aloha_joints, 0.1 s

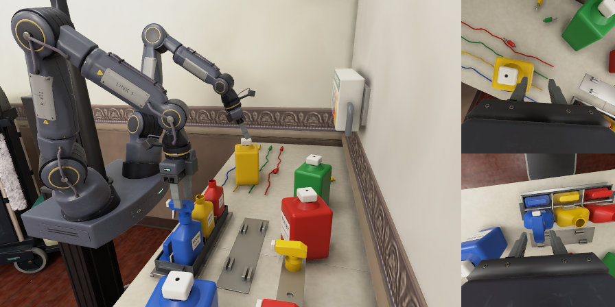R joints -42 21 -32 114 -12 53 -160, 386 -159 226, 0 -1 -100, 2 100 -1, 46. L joints -19 7 -31 115 -31 36 27, 437 342 253, 35 13 -93, 35 -94 0, 43. Torso joints 583. Base. Camera 707 -747 593, -28 89 -35, 96 28 -4
[-0.328, 0.123, -0.547, 2.004, -0.542, 0.631, 0.475, 0.39, -0.727, 0.361, -0.559, 1.990, -0.201, 0.923, -2.799, 0.42, 0.583, 0.000, 0.000, 0.000]

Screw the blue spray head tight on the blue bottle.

[-0.329, 0.123, -0.547, 2.005, -0.543, 0.631, 0.475, 0.39, -0.703, 0.389, -0.551, 2.014, -0.199, 0.865, -2.816, 0.42, 0.583, 0.000, 0.000, 0.000]
